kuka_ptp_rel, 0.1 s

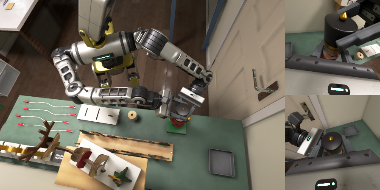R joints 101 -16 -86 56 87 -36 13, 501 315 274, 36 81 -47, 91 -41 0, 56. L joints 134 3 134 103 99 93 42, 500 310 214, 62 -68 -38, -74 -67 0, 51. Torso joints 326. Base. Camera 692 160 941, -42 0 -91, 21 97 -10

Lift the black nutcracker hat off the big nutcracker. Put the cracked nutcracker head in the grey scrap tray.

R: PTP_REL {A1 0.09, A2 -0.05, A3 0.11, A4 -0.10, A5 0.09, A6 -0.11, A7 -0.09}
R: GRIP(42.0)
L: GRIP(36.2)
